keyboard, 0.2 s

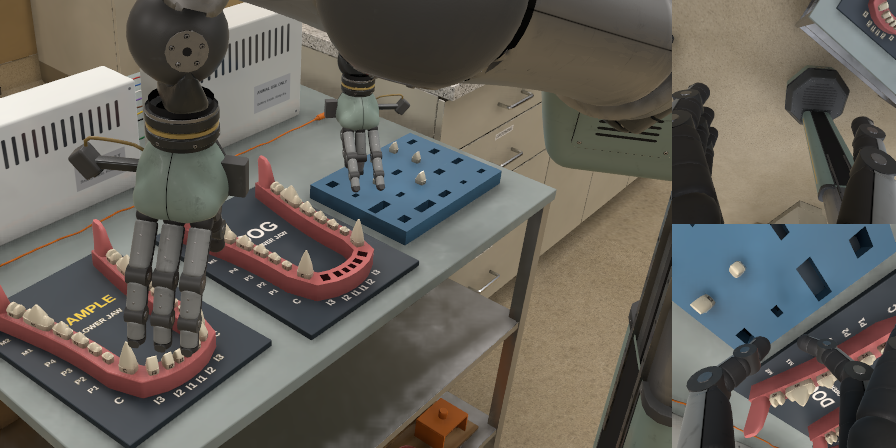R 71 784 1427, 0 100 -5, 25 -4 -97, 25, tips 0 -22 145, 23 100 132, 0 20 146, -23 102 130. L -107 479 642, 0 100 0, 18 0 98, 126, tips 0 76 145, 23 -74 147, 0 -74 147, -23 -74 147. Base. Camera 882, 3 54 84, 100 -5 0

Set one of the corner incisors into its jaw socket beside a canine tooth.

R> d2 w22 i1 q8
